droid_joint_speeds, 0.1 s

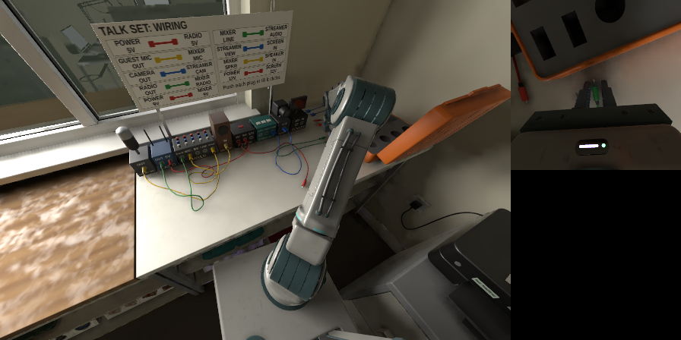R joints 48 39 13 80 -30 56 78, 503 -443 16, -6 -31 -95, -98 19 0, 20. Torso joints 320. Base. Camera -2 125 548, 62 -21 -75, -32 -95 0

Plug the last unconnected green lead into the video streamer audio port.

[-0.26, -0.08, -0.19, 0.21, -0.30, -0.15, 0.36, 0.82, 0.000, 0.000, 0.000, 0.00]
